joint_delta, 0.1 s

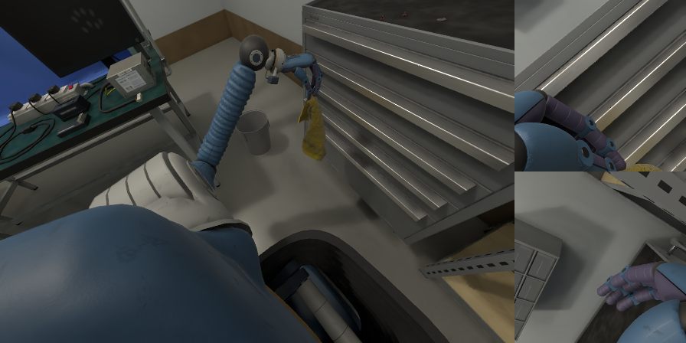R joints 116 42 -53 140 -135 90 2, 563 -24 1242, 57 81 15, 79 -50 -36, 116, tips 15 -27 139, 23 111 142, 6 111 142, -11 111 137. L joints 18 45 28 131 72 -80 3, 582 450 781, 26 -25 -93, -88 33 -34, 3, tips 12 -26 144, 21 -43 143, 6 -45 144, -10 -42 138. Torso joints 138. Head 54 46. Camera 157 67 1151, 19 57 -80, 78 -58 -23

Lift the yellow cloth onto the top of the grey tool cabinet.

L500500500500500500500497t504469496i496516491m500511493r500499500
